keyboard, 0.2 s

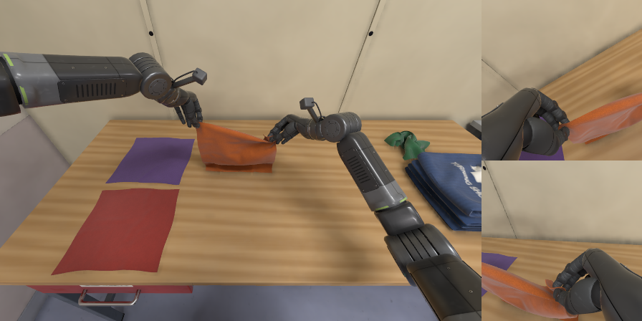R 105 408 540, -69 72 8, 5 -6 100, 0, tips 15 43 123, 21 55 126, 4 54 125, -13 48 122, -28 50 109. L -135 354 538, 20 98 0, -4 1 -100, 0, tips 15 -45 122, 22 -57 125, 4 -53 123, -13 -52 122, -28 -53 109. Base. Head 0 41. Camera 1397, 0 69 73, 100 0 0

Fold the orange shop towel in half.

R> f14 s18 q1 l1 L> f14 s18
